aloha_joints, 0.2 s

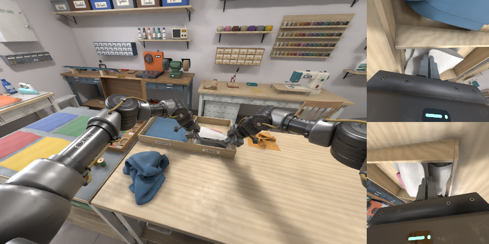R joints 95 19 -110 69 -44 9 52, 711 -105 938, 31 38 -87, -94 -1 -34, 3. L joints 94 12 -112 63 -43 10 54, 722 65 929, 32 -37 -87, 94 0 35, 3. Torso joints 735. Base. Camera 136 20 1449, 80 19 -57, 23 -97 0
[1.639, 0.210, -1.946, 1.094, -0.754, 0.171, 0.945, 0.02, 1.657, 0.324, -1.922, 1.200, -0.772, 0.164, 0.906, 0.03, 0.735, 0.000, 0.000, 0.000]

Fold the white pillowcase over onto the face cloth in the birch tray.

[1.642, 0.205, -1.948, 1.090, -0.765, 0.179, 0.947, 0.11, 1.660, 0.323, -1.922, 1.200, -0.781, 0.171, 0.909, 0.16, 0.735, 0.000, 0.000, 0.000]
